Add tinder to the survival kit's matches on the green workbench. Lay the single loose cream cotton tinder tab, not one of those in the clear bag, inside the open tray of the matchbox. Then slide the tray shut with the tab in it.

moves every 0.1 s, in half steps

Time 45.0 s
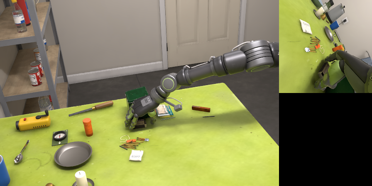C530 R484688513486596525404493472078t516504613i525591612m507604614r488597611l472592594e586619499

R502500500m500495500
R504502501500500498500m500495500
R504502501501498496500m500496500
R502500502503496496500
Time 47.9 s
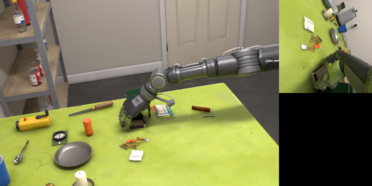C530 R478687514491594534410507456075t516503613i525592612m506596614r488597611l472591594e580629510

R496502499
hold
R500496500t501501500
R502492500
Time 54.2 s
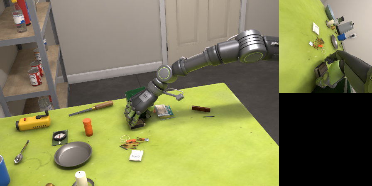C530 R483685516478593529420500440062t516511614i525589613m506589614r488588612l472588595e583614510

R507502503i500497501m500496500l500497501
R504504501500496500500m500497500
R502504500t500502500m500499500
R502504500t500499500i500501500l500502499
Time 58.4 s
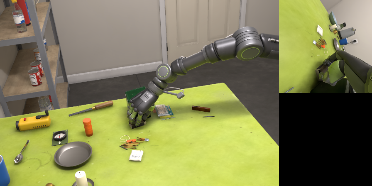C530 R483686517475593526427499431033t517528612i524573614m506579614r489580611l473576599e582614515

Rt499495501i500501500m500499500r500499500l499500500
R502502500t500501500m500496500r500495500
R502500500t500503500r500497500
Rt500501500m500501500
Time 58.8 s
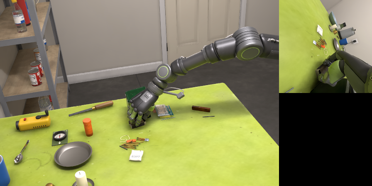C530 R483686517474593526427499431035t516524613i524573614m506577614r489576612l472574599e582614515

Rt500505499i500498500m501500500
Rt501509498i500496500m500499500
R502500500t501511498i500496500
Rt501507499i500498500
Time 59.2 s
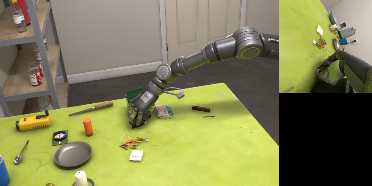C530 R483686518475593526427499432027t517531612i524570614m506577614r489576612l472574599e582614515

Rt500498500i500503500r500501500l500504499
Rt499491502i500507501m500501501r500502500
Rt499490502i500507500l500505499
hold
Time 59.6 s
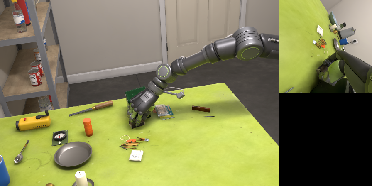C530 R484686518474593526427499431033t516527613i524574614m506577614r489577612l473575599e582614515

R502502500m501501500l499503500
Rt500495500i500504500m501504500r500503500l499505499
Rt500496500m501505500
R502500500m501506500
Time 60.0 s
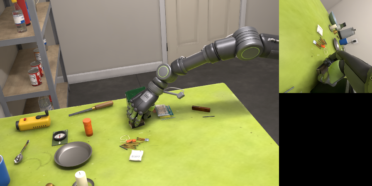C530 R484686518474593526427499432041t516521613i525579614m506578614r489579612l472580598e582613515

Rt500499500
Rt500497500i500503500m500507501r500503500l500503499
Rm500506501
hold
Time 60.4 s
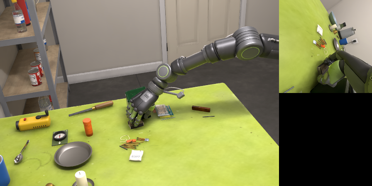C530 R484686518474593526427499432048t516519613i525582614m507584614r489582612l471583597e582613515

Rl501499500
hold
hold
R502500498m501500500
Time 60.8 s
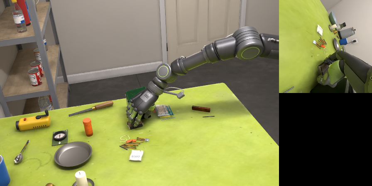C530 R483686518474593526427499432051t516518613i525583614m506586615r489583612l472582597e582613515

hold
Rm500499500
Rm500498500
hold
Rm500498500
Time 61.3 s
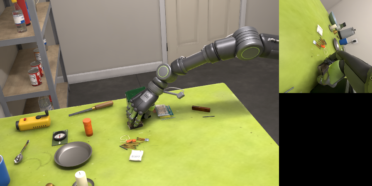C530 R483686518474593526427499432050t516518613i525583614m506585614r489583612l472582597e582613515

Rm501497500
R502500498500502500500t500499500i500501500m501498500r500501500l500501500
R503500494502512500500
R502502490502522502500m500499500
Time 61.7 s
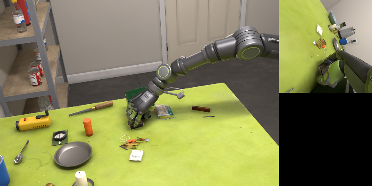C530 R483686517475593526425499433050t516517613i525583614m507583614r489583612l472583597e582613514

R502504490499528508500l500501500
R504504491496526511500t500501500r500499500
R503502494493520513500t501506499i500497500m500499500l500499500
R503502496492512513500t501510499i500495500m500498500r500496500l500497501
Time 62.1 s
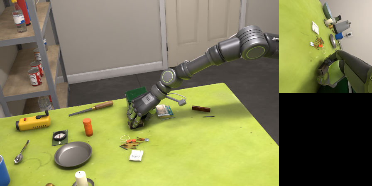C530 R484687515473592529416492447048t516518613i525583614m506582614r489583612l472583597e584611510

R502500498493506513500t501514498i500493500m500497500
R502500498494502509500t500507499i500497500r500495500l500496501
R502498498497498506500t501508498i500496500m500496499
R502498500497496504500t500502500i500498500m500497500r500495500l500495501
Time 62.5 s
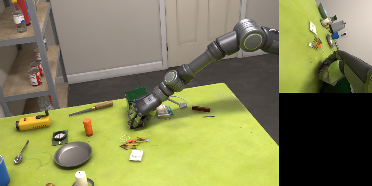C530 R483687515468591526415485449032t517530612i525577614m506579614r489578612l472579598e584607519

R502498498499494504500t500505499i500496500m500497500
R502498500497494506500t499496502i500501500m500496500r500495500
R502498500497492506500t499497502i500501500m500496500l500497500
R502498500497492506500i500501500m500496500
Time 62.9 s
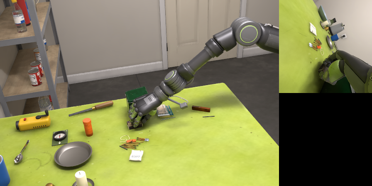C530 R483687515465591523418482446029t516529613i525576614m506574614r489573612l472575599e583607529

hold
R502498498
hold
hold
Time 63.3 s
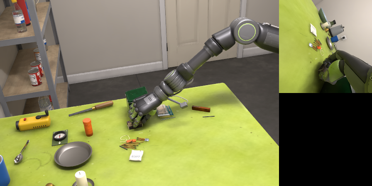C530 R483687515463591521419481444029t516529613i525575614m506572614r489572612l472573599e583608531

Rl500505500
Rt500503499i500503500
Rt501508498i500501500m500499500
Rt500499500m500500501l500497500
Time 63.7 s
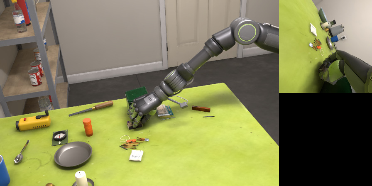C530 R483687515463591521419481444027t516531613i525577614m506572614r489572612l472578598e583608531

Ri500496500e500498469
Rt500499500i500504500m501500500l500496501
R504502499t501507498i500501500m500498499
R504504501t501513496i500499500m500496498
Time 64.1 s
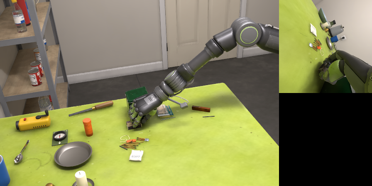C530 R483687515463590521419480444027t516532612i525578614m507571614r489572612l472574599e583607527

Rt501512497i500496500m500497499
Rr500499500l501499500
Rt500499501i500501500m500499500
R502502498500500500500t500496502r500498500l500498500
